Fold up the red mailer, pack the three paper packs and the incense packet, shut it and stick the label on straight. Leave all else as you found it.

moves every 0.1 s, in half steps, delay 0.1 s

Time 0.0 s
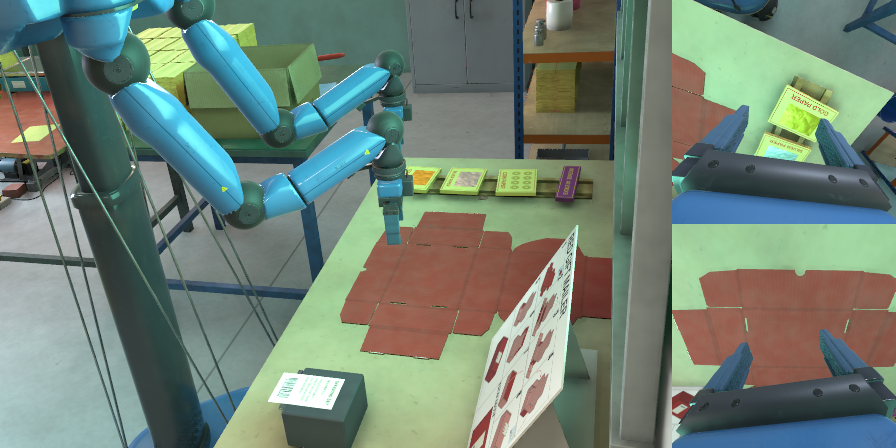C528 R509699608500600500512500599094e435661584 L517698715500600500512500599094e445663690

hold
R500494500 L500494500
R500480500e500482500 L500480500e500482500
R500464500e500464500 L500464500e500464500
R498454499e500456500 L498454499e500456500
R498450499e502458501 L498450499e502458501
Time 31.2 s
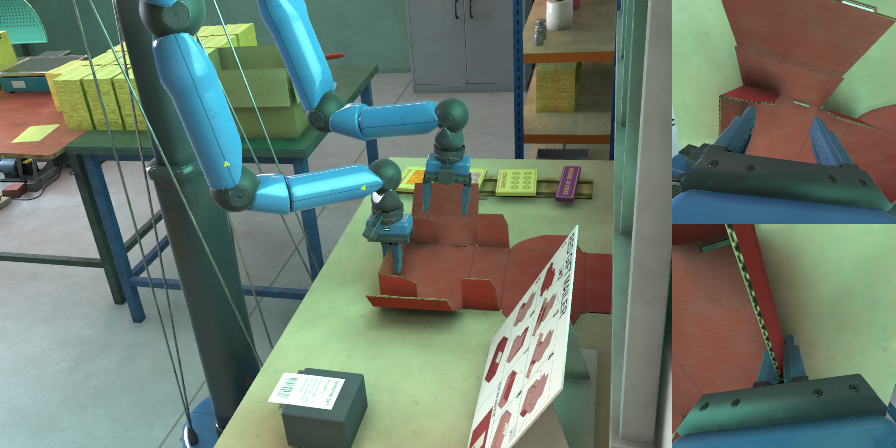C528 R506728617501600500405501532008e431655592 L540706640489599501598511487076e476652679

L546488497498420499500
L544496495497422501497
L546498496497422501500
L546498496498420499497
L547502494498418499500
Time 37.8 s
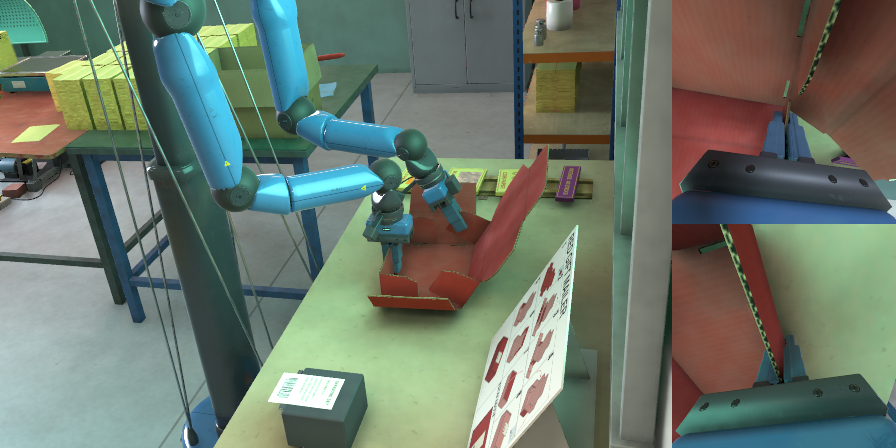C528 R506728617500600501405500531008e431655592 L548718638544589488526500597008e457656690

L482516504
hold
L495508502501502504500
L496506501
hold
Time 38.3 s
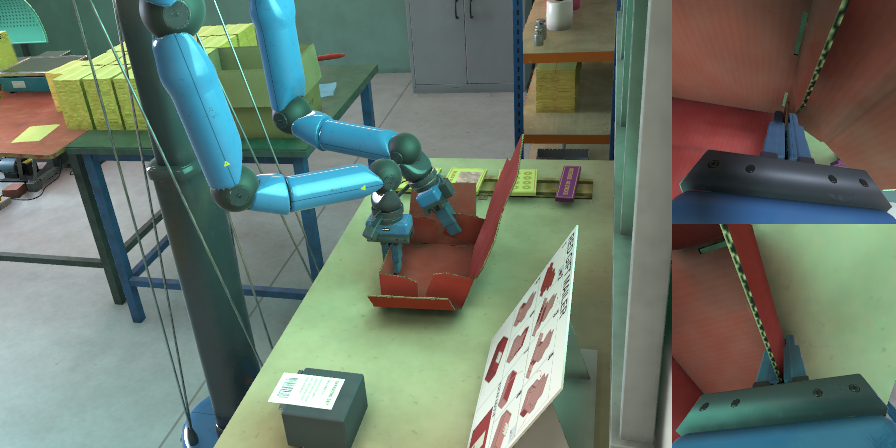C528 R506728617500600501405500531008e431655592 L545720639544589488527500596007e455656691

L497504501501502503527
L497504501
hold
hold
hold
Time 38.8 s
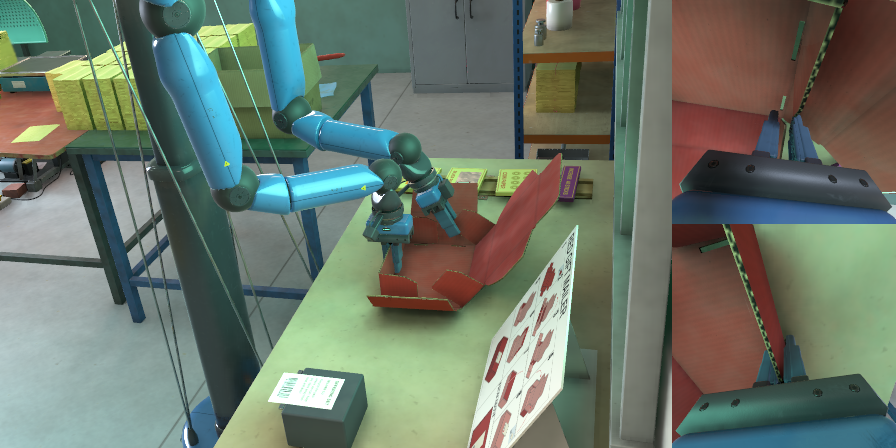C528 R506728617501600500405500531008e431655592 L544721639543590488527500596025e455656691

hold
L498494499
L483460505500502500500
L471426511504508501540
L475422510511536506540
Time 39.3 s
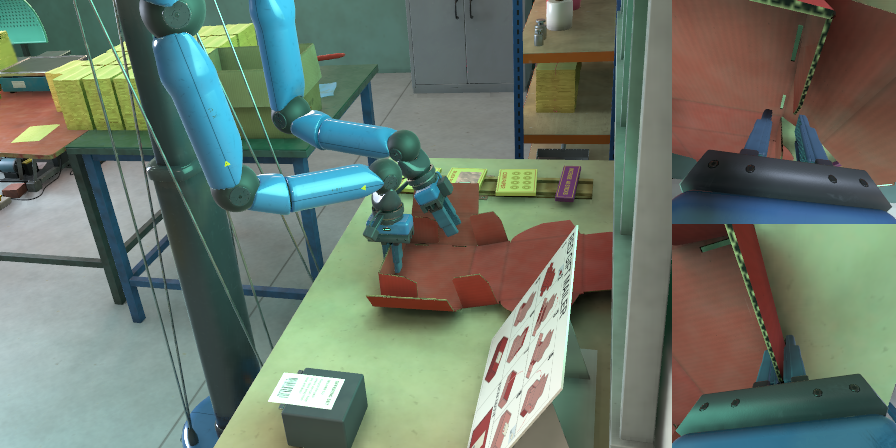C528 R506728617501600500405500532008e431655592 L543717639543590488528500596034e453655693

L488436509519564511540
L501462504522576515540
L507484498522578515540
L510494495523578513527
L512496496523578513500
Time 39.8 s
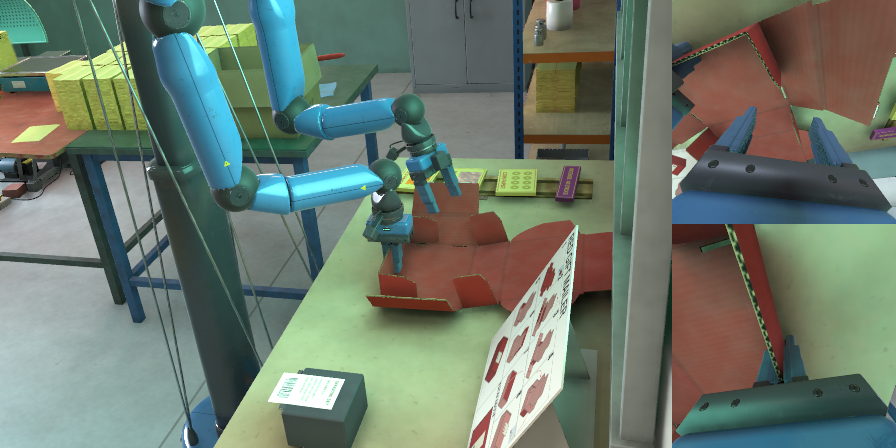C528 R506728617501600500405501532008e431655592 L539702641526595484575491565081e456656690

L513496498522578515500
L514496497522578515500
L516498497523576513500
L515498499521570512500
L509498499512544507500
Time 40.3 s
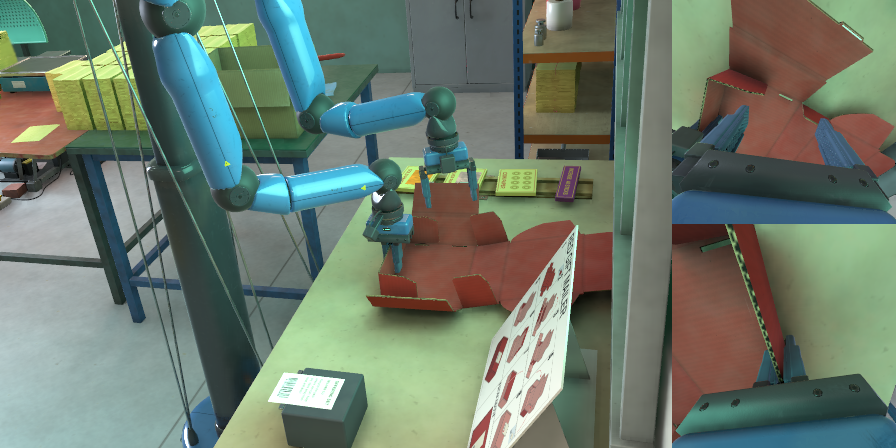C528 R506728617501600500405501532008e431655592 L543702640504600495600496494094e472654682

hold
hold
L500500500500500500500
hold
L519502494
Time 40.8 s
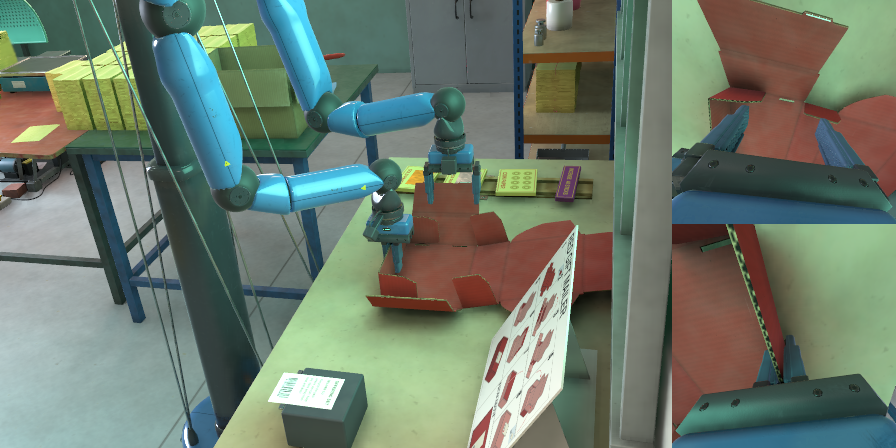C528 R506728617501600500405501532008e431655592 L544701640500600500597500474094e475653680

L552506487499502497500
L571512481499504496500
L574520478
L557538483500502500500
L532560493499502502500
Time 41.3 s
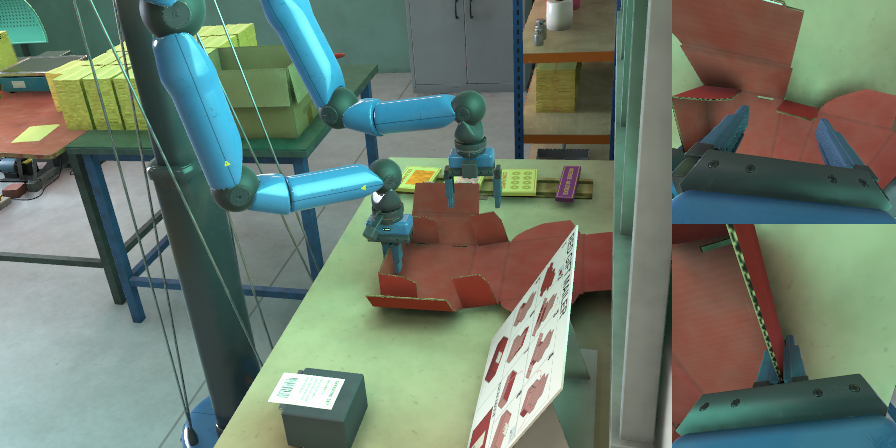C528 R506728617501600500405501532008e431655592 L557704636502600500596498473094e486649674

L506556500501500503500
L485528505
L473502509499500502500
L472490511
L472484511501500504500
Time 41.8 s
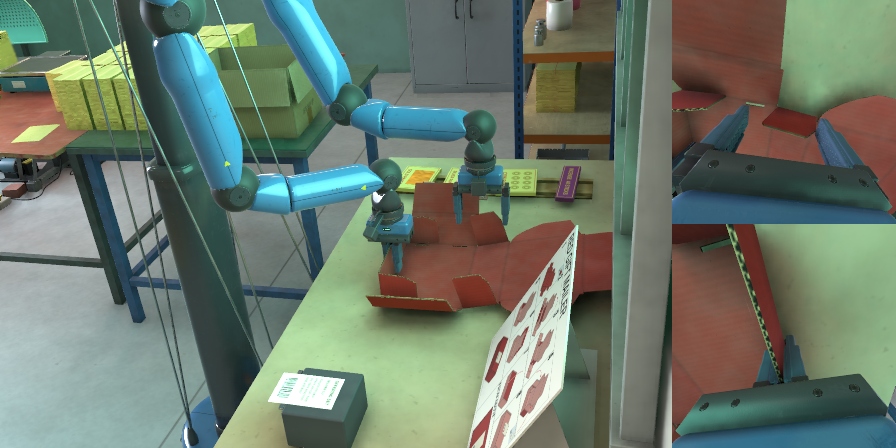C528 R506728617501600500405501532008e431655592 L558714636500600500596500472094e488648673

L466482511502500507500
L462486512504500508500
L457490512504500508500
L465494508502500507500
L482500504
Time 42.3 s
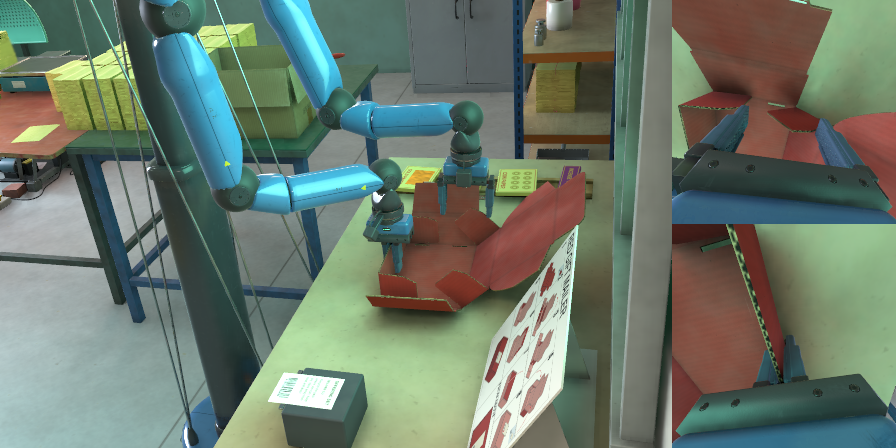C528 R506728617501600500405501532008e431655592 L549709640496600501596505472094e482650677

hold
hold
L486504503502500505482
L473506505503500510500
L464512506503500510500
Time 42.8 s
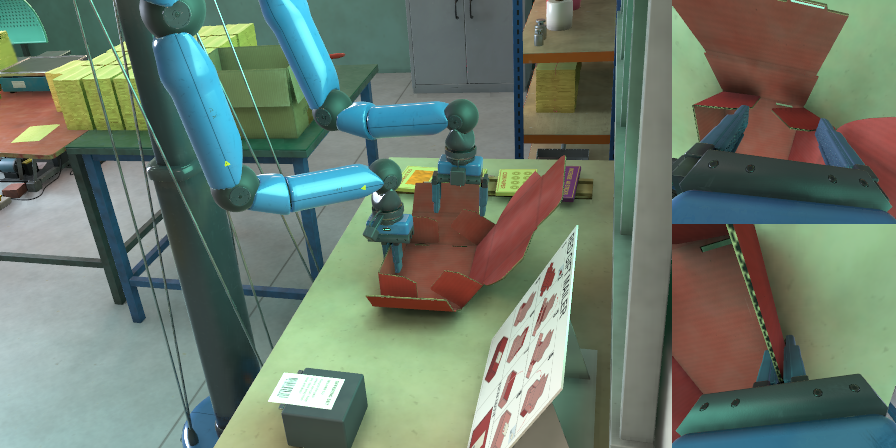C528 R506728617501600500405501532008e431655592 L546708640494600502596506472094e480651677

L459520508503500510500
L459526508
L463530508
L477526504502502505500
hold
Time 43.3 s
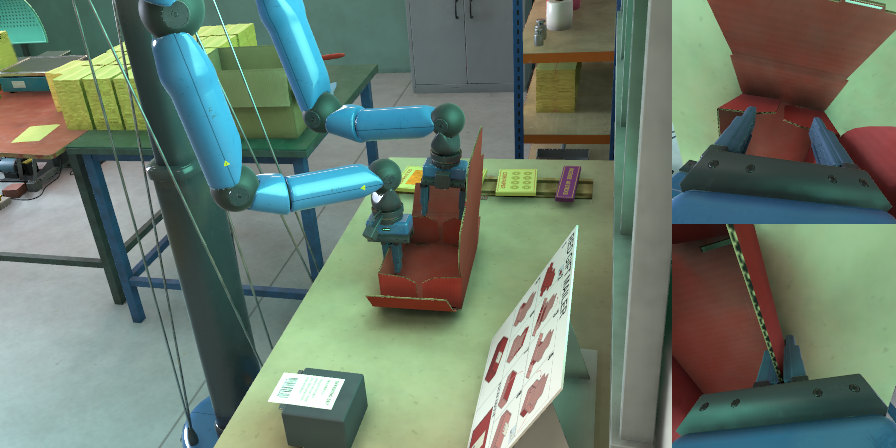C528 R506728617501600500405501531008e431655592 L537710642491600502596509473076e473653680

hold
L503520499498500495500
R498504499501502503516 L505524498495502483500
L504522499498502489500
hold
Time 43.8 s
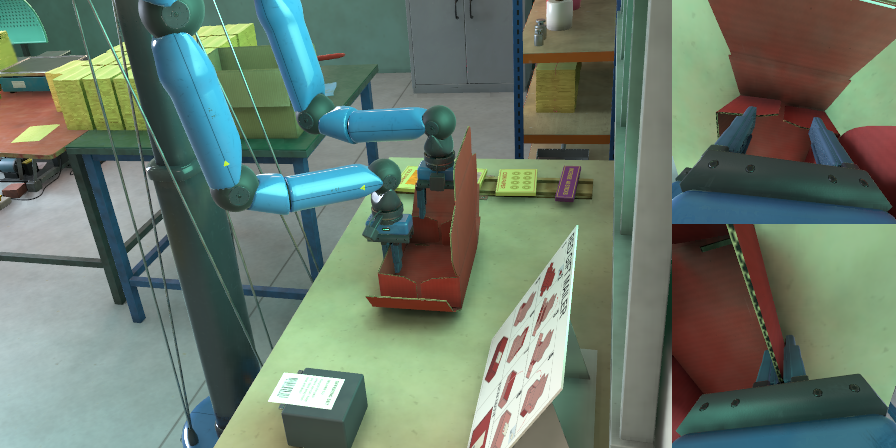C528 R506728617501600500405501532008e431655592 L536711642499600500596501472075e469654683

hold
R504502499
hold
R504492499
R507446492502508501500
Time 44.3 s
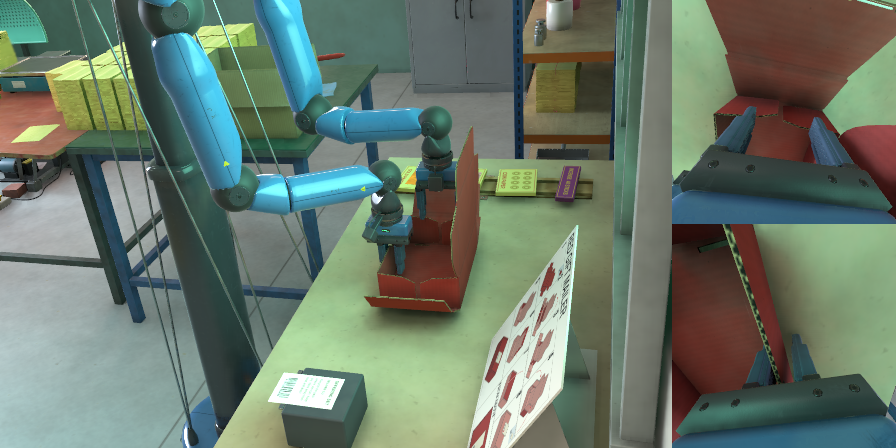C528 R506729617500600501405500532024e431655592 L537711642500600500596500472076e468654683

R511398483504516499496
R510388465509524499500
R507402445511532500500
R504436414515542501500
R503468388516552502500
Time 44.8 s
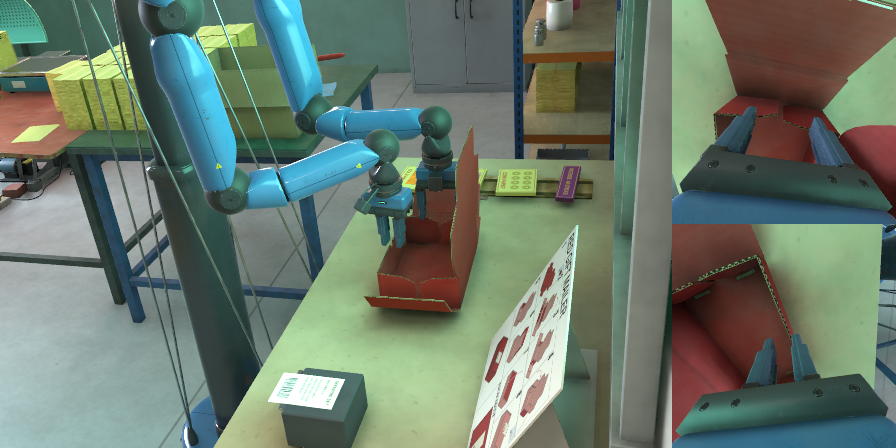C528 R507705610502600507413499549020e428655590 L537711642500600500596500472076e469654683

R500482377517556500500
R501484375518558498500
R501484375517556500500
R502486373517558500500
R502496377518564498500
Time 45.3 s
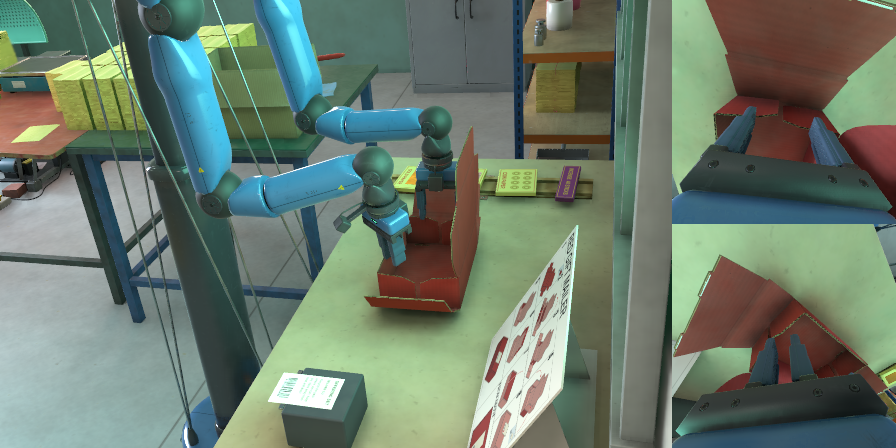C528 R506698577511597521448487585020e425655587 L537711642500600500596500472076e468654683

R502508384520570499500
R501522398520576499500
R503534416520574499500
R507558451518558498500
R511572483515538499500
